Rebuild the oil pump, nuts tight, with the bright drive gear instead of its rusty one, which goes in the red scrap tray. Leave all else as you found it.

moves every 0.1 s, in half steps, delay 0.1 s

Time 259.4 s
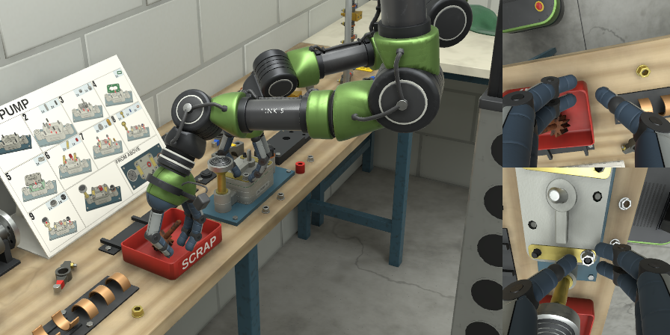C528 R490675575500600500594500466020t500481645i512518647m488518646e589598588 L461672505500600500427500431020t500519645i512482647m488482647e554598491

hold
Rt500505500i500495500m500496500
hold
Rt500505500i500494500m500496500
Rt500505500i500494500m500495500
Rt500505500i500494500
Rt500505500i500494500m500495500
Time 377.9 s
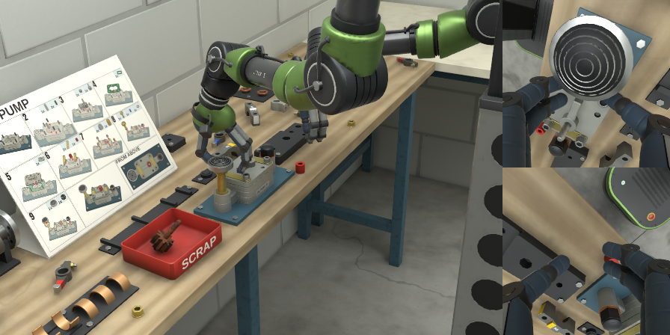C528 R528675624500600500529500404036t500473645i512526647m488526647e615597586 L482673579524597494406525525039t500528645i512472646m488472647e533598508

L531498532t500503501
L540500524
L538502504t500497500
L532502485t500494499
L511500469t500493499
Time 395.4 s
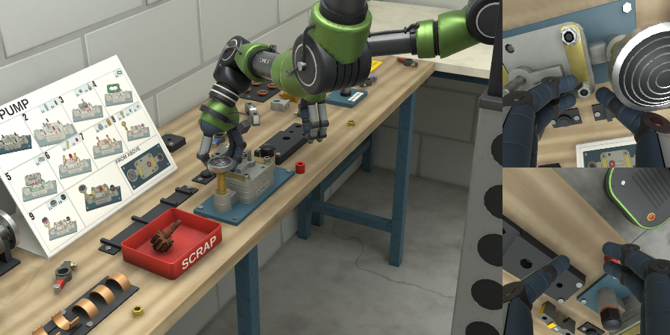C528 R529675624500600500529500404036t500473645i512526647m488526647e615597586 L478675582500600500424500435020t500519645i512482646m488482647e529595520

hold
L502500496
Lt500493501i500508501m500509500
Lt500489500i500509500
Li500510499m500510499
Lt500493499i500511497m500507498
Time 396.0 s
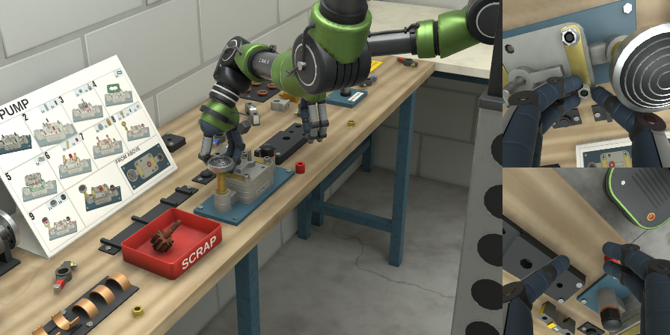C528 R529675624500600500529500404036t500473645i512526647m488526647e615597586 L478675582500600500424500435007t500512646i512488647m488488647e529595520

Lt500495499i500507498m500507498
Lt500492498i500507498m500510497
Lt500489496i500509496m500513495
Lt500486494i500511495m500514494
Lt500483493i500513494m500515493
Lt500481491i500514493
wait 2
L500500498500524500500
L500500500500544500500
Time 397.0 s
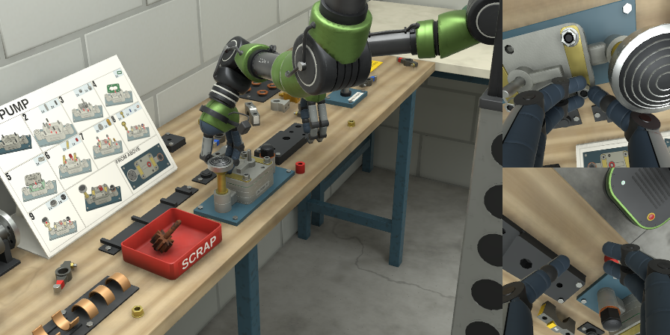C528 R529675624500600500529500404036t500473645i512526647m488526647e615597586 L478675582500600500423500436002t500510646i512491647m488491647e529595519

L500500500500544500500
Lt500496498i500504498m500511495
L502500498t500494497i500507497m500511495
Lt500491496i500508497
Lt500488494
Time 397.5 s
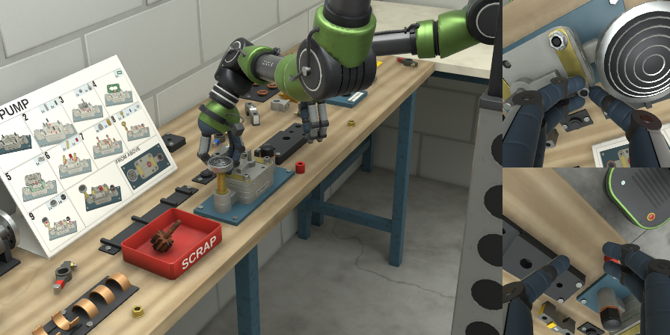C528 R529675624500600500529500404036t500473645i512526647m488526647e615597586 L478675582501600500413501452003t500512646i512491647m488492646e530596517

Lt500484493
Lt500481491i500508497
Lt500487494i500506497m500506497
Lt500497499i500503499m500502499
L504500496t500503501i500501500m500500499
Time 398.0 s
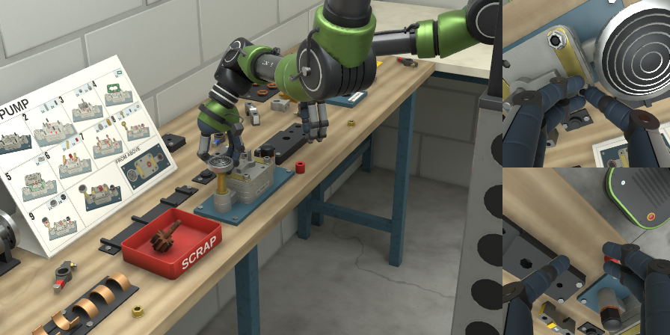C528 R529675624500600500529500404036t500473645i512526647m488526647e615597586 L478675582500600500412500452000t500507644i512489647m488492646e530596516

Lt500504501i500499500m500499500
L504496498t500504500i500498499m500497500
L504486500t500504500i500496499m500495500
L506476503t500508500i500492499m500489501
L513470511t500509500i500494500m500488501
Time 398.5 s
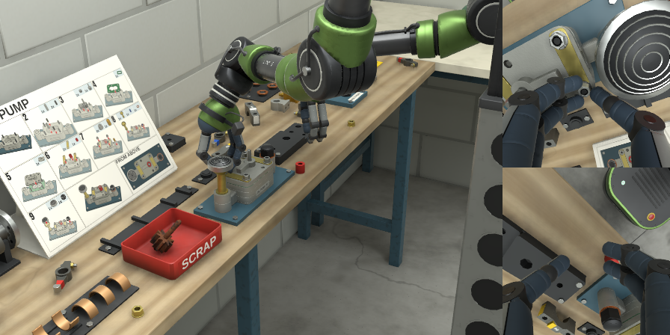C528 R529675624500600500529500404036t500473645i512526647m488526647e615597586 L478673583500600500412500452011t500515645i512486646m488488646e531596516

L516472522t500505500i500496500m500492501
L516480522i500499500m500497500
Lt500499500m500501500
Lm500501500
hold
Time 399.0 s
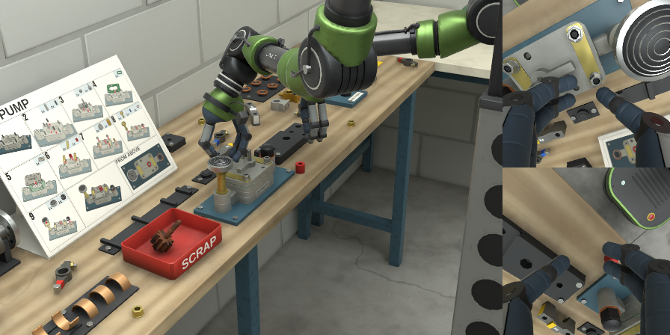C528 R529675624500600500529500404036t500473645i512526647m488526647e615597586 L480670586500600500412500452021t500519645i512482646m488482647e531596518

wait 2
R509488509 L504480504500496500500
R517478524 L510464515500490500500
R531476548 L526458539500476500500
R539482563 L539468563500462500500
R541492563 L548498576500456500500
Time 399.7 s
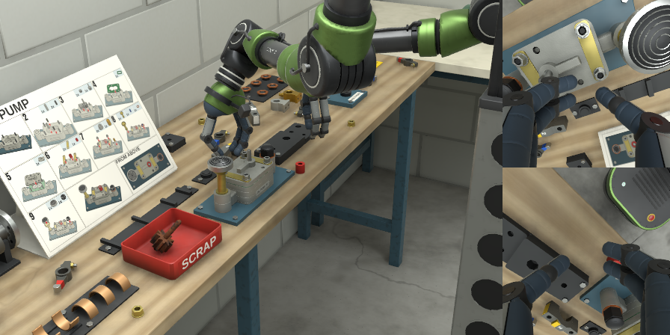C528 R531673629500600500529500404036t500473645i512526647m488526647e616597584 L482665589500600500416500446020t500519645i512482646m488482647e530594522

R534498554 L546526573500456500500
R522500535 L534544554500468500500
R512500517 L521548530500480500500
L511542511
L504534502
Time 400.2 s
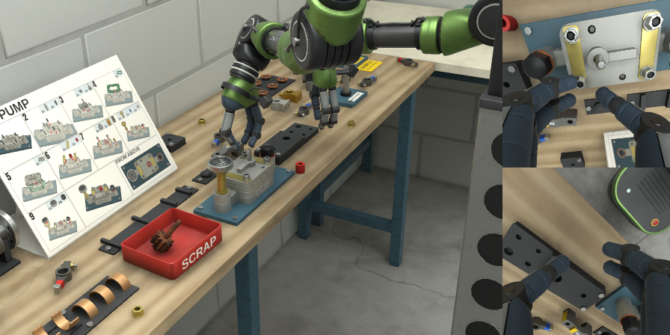C528 R536672637499600500529500404036t500473645i512526647m488526647e616596581 L489671601500600500431500428020t500519645i512482646m488482647e528589536

L502522498
hold
hold
hold
hold
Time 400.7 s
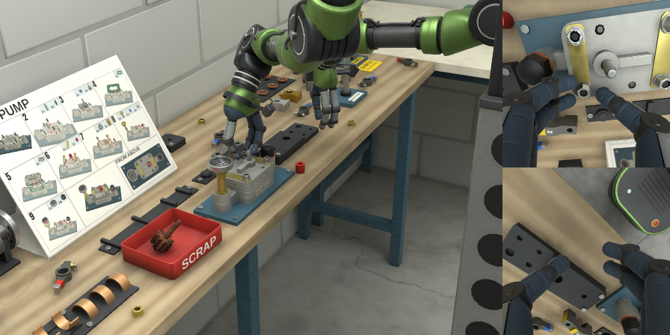C528 R537672637500600500529500404036t500473645i512526647m488526647e616596581 L490675601500600500431500427020t500519645i512482646m488482647e527588537

hold
hold
hold
R498498496
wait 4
Lt500489500i500509500m500510500
hold
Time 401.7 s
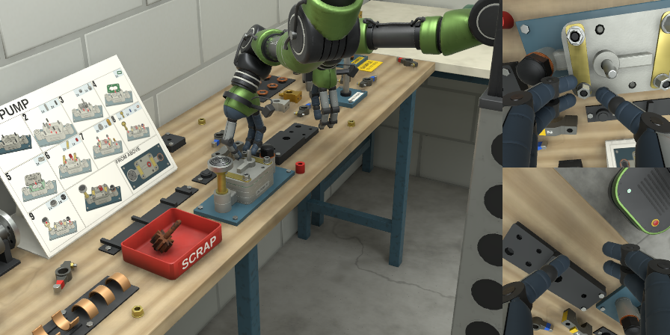C528 R536672637500600500529500404036t500473645i512526647m488526647e616596581 L490675601500600500431500427020t500519645i512482646m488482647e527588537

Li500510499m500510499
Lt500494499i500507499m500507498
Lt500492498i500505499m500510497
Lt500489496i500508497m500513494
Lt500487495i500511496m500515494
Lt500484493i500513495m500515493
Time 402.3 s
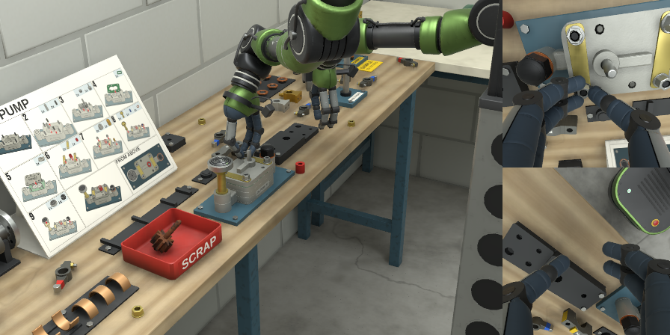C528 R536672637500600500529500404036t500473645i512526647m488526647e616596581 L489675601500600500431500427003t500510646i512491647m488491647e527588537

Lt500482491i500514494
Lt500480490i500515493m500515493
hold
hold
L500500498500524500500
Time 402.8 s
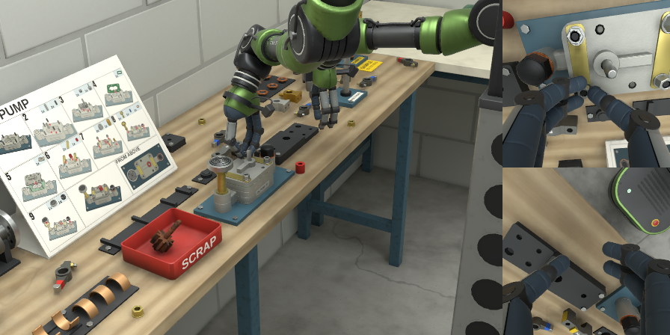C528 R536672637500600500529500404036t500473645i512526647m488526647e616596581 L490675601500600500431500427002t500510646i512492647m488491647e527588537

L500498498500546500500
L500498498500546500500
Lt500496498i500503498
L500498498500514502500t500494497i500505497
Lt500492496i500506496
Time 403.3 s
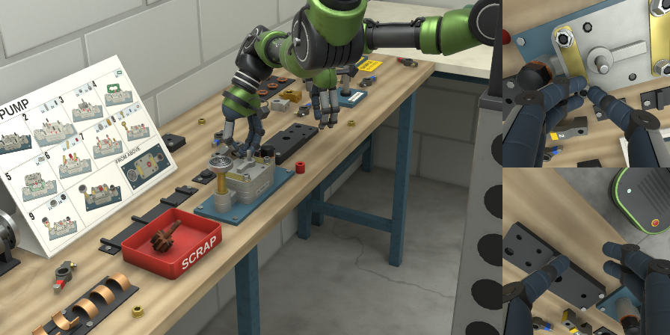C528 R536672637500600500529500404036t500473645i512526647m488526647e616596581 L489675601501600500418501443002t500511646i512492647m488491647e529590533

Lt500489494i500508495m500513494
Lt500486493i500510495m500510495
L500498498500504500500t500483492i500512495m500509496
L500498498500522500500
L500498498500538500500
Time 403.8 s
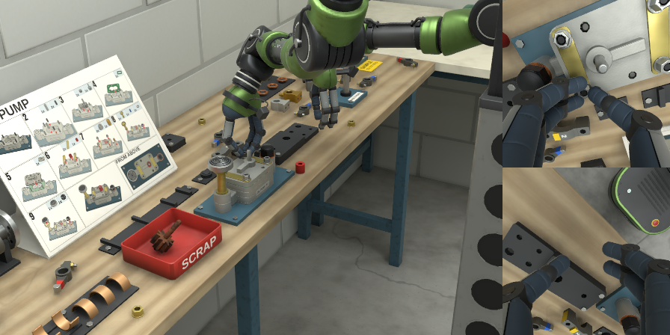C528 R536672637500600500529500404036t500473645i512526647m488526647e616596581 L489675601500600500417500445002t500510645i512492645m488491647e529590533

L502498498500538500500t500496500i500503500
Lt500495499i500504500
Lt500493499i500506500
Lt500489497i500508498m500508497
Lt500486494i500510496m500506497
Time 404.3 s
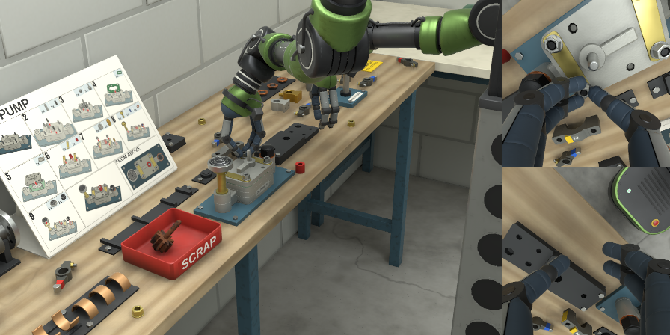C528 R536672637500600500529500404036t500473645i512526647m488526647e616596581 L489674601501600500408500461002t500511647i512492647m488492646e530592530

Lt500483492i500511495m500505498
L500500498500504500500
L502500498500522500500
L502500500500540500500t500497498i500503497
L502500498500538500500t500495496
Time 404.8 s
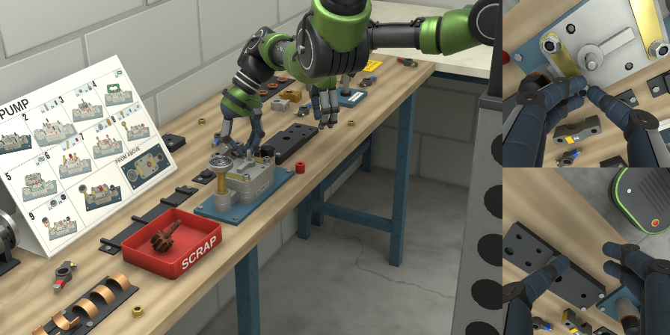C528 R536672637500600500529500404036t500473645i512526647m488526647e616596581 L489674601501600500406501466001t500509646i512492647m488491647e531592528

L502500498t500493495i500503497
Lt500490493i500506496m500504498
Lt500487493i500508495
Lt500485493i500511495
hold
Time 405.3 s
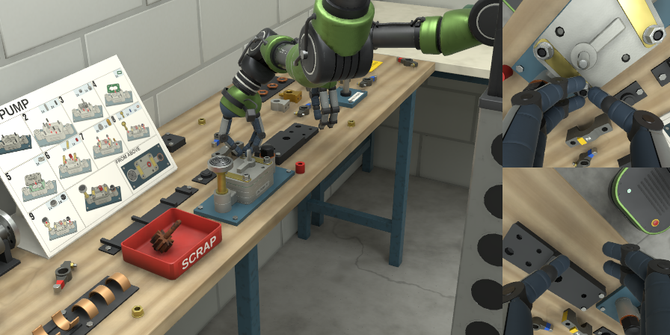C528 R536672637500600500529500404036t500473645i512526647m488526647e616596581 L489675601501600500402501479001t500510644i512491645m488492646e531593526

L502500496500504500500
L504502498500522500500t500499503i500502502
L504504498500540500500t500502505i500498503
L504506498500538500500t500503505i500498502
Lt500507505m500503499
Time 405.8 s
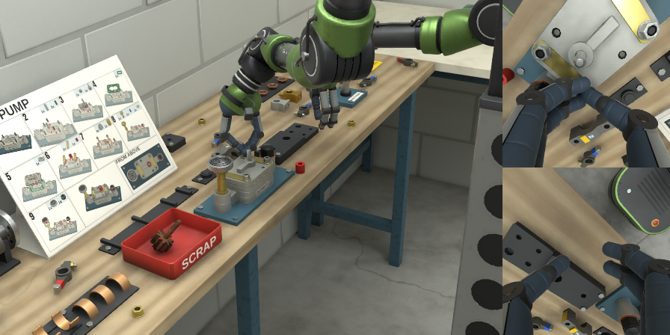C528 R536672637500600500529500404036t500473645i512526647m488526647e616596581 L489673601500600500401500487000t500504644i512495645m488494645e532594525

L502510496500512500500t500511505
Lt500514505
Lt500517504
Lt500515503
Lt500514502
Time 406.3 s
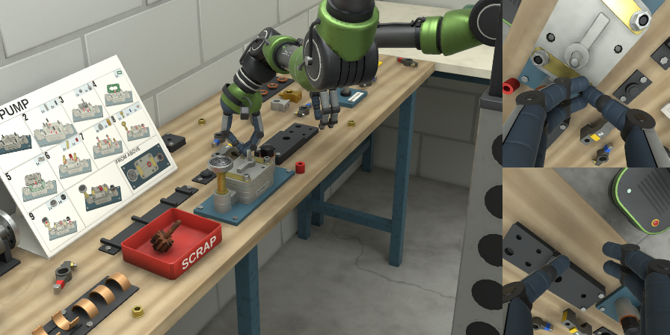C528 R536672637499600500529500404036t500473645i512526647m488526647e616596581 L489673601500600500400500499000t500506645i512494646m488495645e532594523

L500502496t500501498i500499500
L498496496t500492497
L498490496t500490497i500497501
L500486496t500491499i500497502
hold
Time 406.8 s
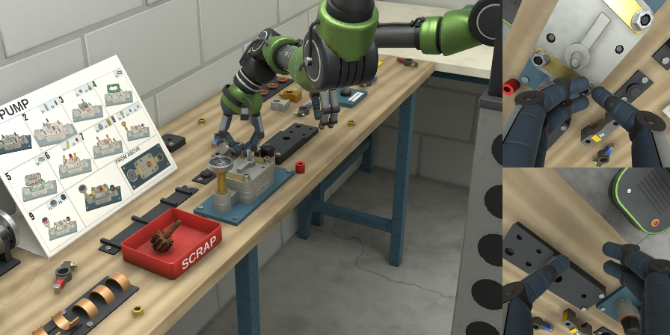C528 R536672637500600500529500404036t500473645i512526647m488526647e616596581 L489673601500600500400500499001t500513646i512494645m488496645e532595522

Li500501500
hold
L500498498
hold
hold
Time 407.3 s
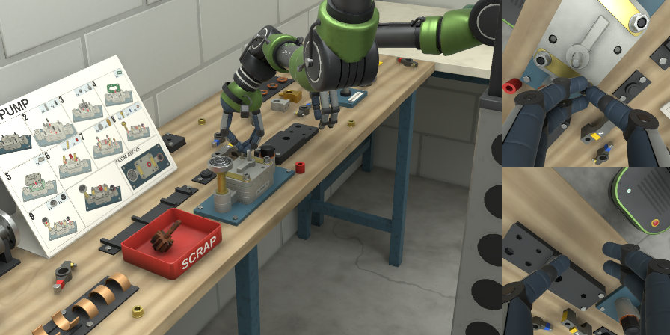C528 R536672637500600500529500404036t500473645i512526647m488526647e616596581 L489672601500600500400500499000t500508645i512493646m488496644e533595522

hold
L508492505500486500500t500505500i500495501m500492502
L515488510500472500500t500511500i500489501m500486502
L521484514500462500500
L519486514500462500500m500491501
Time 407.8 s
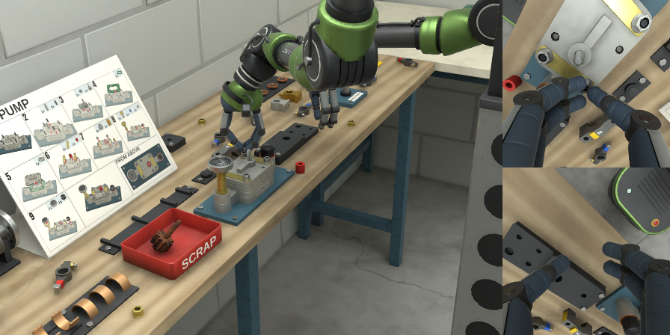C528 R536672637500600500529500404036t500473645i512526647m488526647e616596581 L490671602500600500400500491009t500514645i512488647m488488646e532594524

L513490511500472500500
hold
hold
L502498498
hold
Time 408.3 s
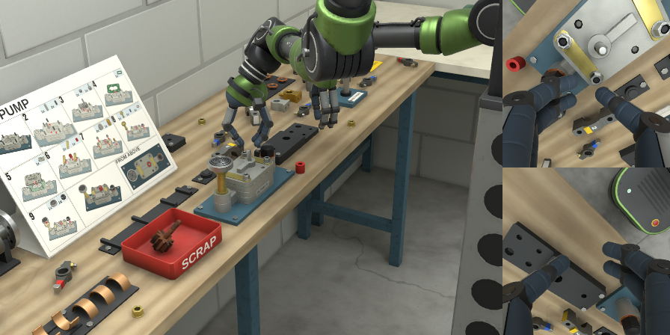C528 R536672637500600500529500404036t500473645i512526647m488526647e616596581 L492670604500600500403500476019t500519645i512482647m488482647e532593528

hold
L501482488500506500500
L503466476500514500500
L504458448500532500500
L506458422502548500500
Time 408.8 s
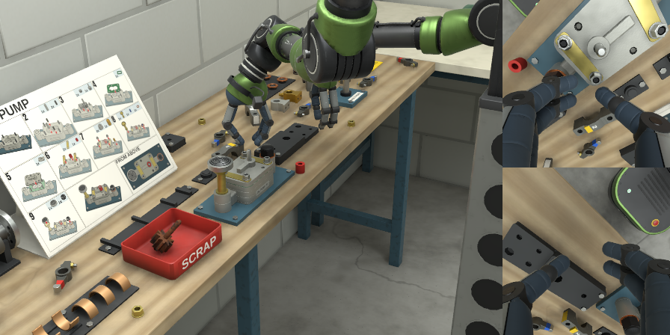C528 R536672637500600500529500404036t500473645i512526647m488526647e616596581 L493667602500600500402500480019t500519645i512482647m488482647e533594523

L509472396500564500500
L511486384502572500500
L508508386500572500500
L507524398502566500500
L506536424500548502500
